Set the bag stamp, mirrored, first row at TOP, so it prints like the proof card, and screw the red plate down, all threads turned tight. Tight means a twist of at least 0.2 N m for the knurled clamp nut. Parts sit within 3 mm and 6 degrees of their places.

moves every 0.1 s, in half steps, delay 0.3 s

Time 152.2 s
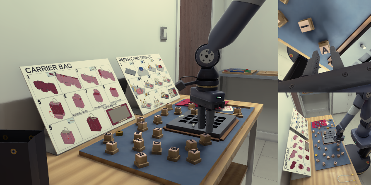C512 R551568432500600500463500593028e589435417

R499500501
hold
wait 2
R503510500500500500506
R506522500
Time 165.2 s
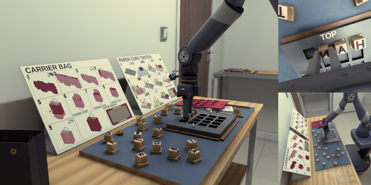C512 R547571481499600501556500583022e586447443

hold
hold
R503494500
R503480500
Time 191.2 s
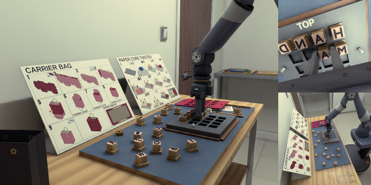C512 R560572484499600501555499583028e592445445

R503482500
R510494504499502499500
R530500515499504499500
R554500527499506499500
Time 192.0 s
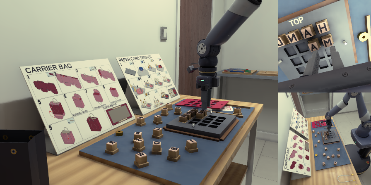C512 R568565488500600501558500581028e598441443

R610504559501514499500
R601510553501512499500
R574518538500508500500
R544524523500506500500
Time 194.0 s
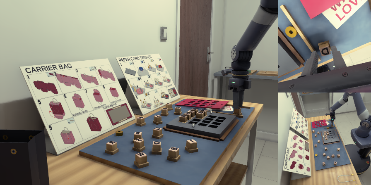C512 R607572509500600500571500571034e617446458

hold
hold
R501500499
hold
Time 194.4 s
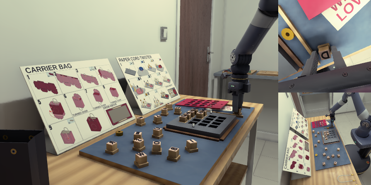C512 R607575509500600500571500570034e617448461

hold
hold
R500498500500500500466
hold
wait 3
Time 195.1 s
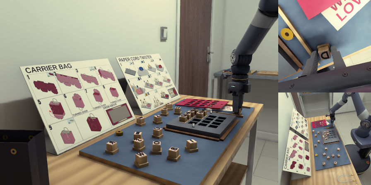C512 R607575509500600500571500570028e617448461

hold
R500492497
R500476497
R493454493
R479434485500498500500
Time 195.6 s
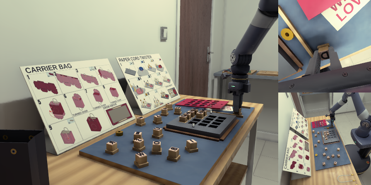C512 R607575509500600500571500570022e617448461

R453436468500494500500
R423458451500490500500
R404480438500488500500
R397492434500488500500
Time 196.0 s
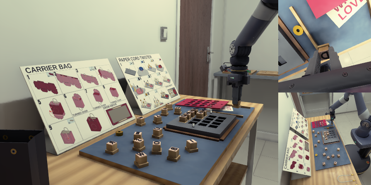C512 R604564507500600500570500571022e617443454

R394498434499488501500
R391500431499488501500
R397500434499488501500
R398500435499488501500
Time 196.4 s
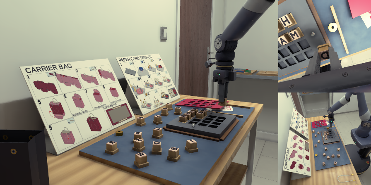C512 R583560494501600501564499577022e609438444

R417506448499492501500
R444518463500494500500
R470526479
R487532493500498503500
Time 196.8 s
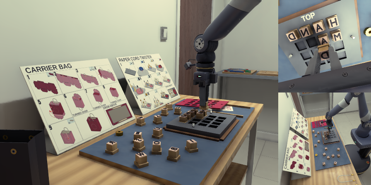C512 R562560481501600500558500582022e598438438

R497526500
R503512500
hold
hold
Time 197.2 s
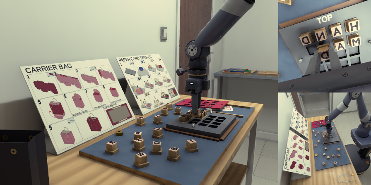C512 R554566476500600500555500584022e591441438

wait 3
R503498500
hold
hold
R501500501
hold
hold
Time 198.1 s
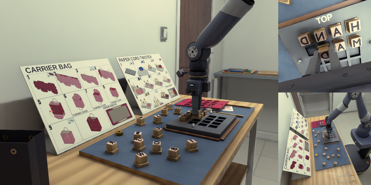C512 R554567476500600500555500584022e591442439

R501502499
R501508499501502501500
R501510499
R501510499
R500510500
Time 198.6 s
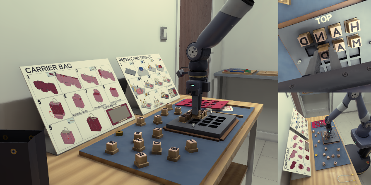C512 R554567476500600500555500584022e591442439

R501510501
R503510500
R501510499
R500506500
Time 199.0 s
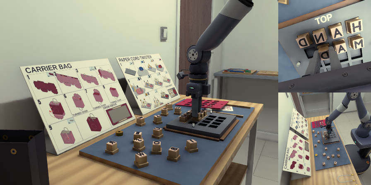C512 R554570476499600501556500583022e590443440

hold
hold
R501500499500500500510
R501500499500500500506
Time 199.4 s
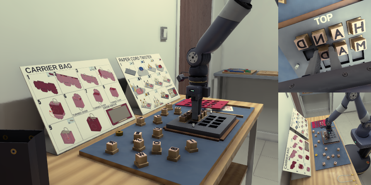C512 R554572476499600501556500583022e589444441

hold
hold
hold
R503488500
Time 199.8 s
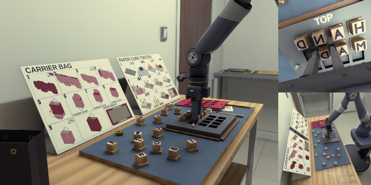C512 R554572476499600501556500583028e589444441

R501472501
R497464500
R493466499
R469478501500502500500
R439490505500504500500
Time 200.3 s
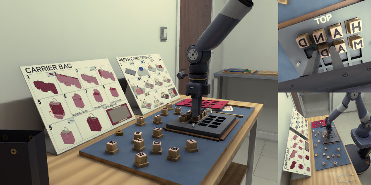C512 R554568476499600501556500583028e590443440

R411500506499506499500
R391500506499508499500
R381500505500508500500
R380500506500508500500
